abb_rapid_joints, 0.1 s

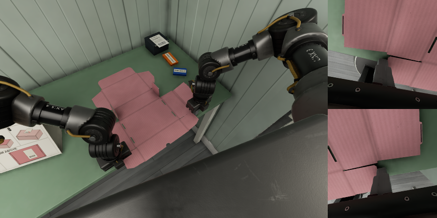R joints 82 41 -121 107 -57 -16 -43, 435 -311 17, 0 -1 -100, 26 -96 1, 0. L joints 78 6 -122 118 -65 -25 35, 324 91 16, 0 1 -100, 27 -96 -1, 0. Torso joints 784. Base. Head -20 58. Camera 115 -24 685, 50 -18 -85, -35 -94 0
T_ROB_R: MoveAbsJ [82.3,41.5,-121.2,106.7,-56.7,-15.8,-43.1], vmax, fine, tool0;
T_ROB_R: g_MoveTo 0.0;
T_ROB_L: MoveAbsJ [78.3,5.8,-121.9,117.5,-65.4,-25.0,35.0], vmax, fine, tool0;
T_ROB_L: g_MoveTo 0.0;
Set_torso [783.8];
Set_base [0.0,0.0,0.0];
Set_head [-20.3,57.9];

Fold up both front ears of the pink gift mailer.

T_ROB_R: MoveAbsJ [83.7,41.7,-120.7,108.6,-57.9,-15.1,-41.6], vmax, fine, tool0;
T_ROB_L: MoveAbsJ [80.4,5.0,-121.6,119.3,-65.4,-23.8,37.1], vmax, fine, tool0;
Set_head [-20.2,57.9];
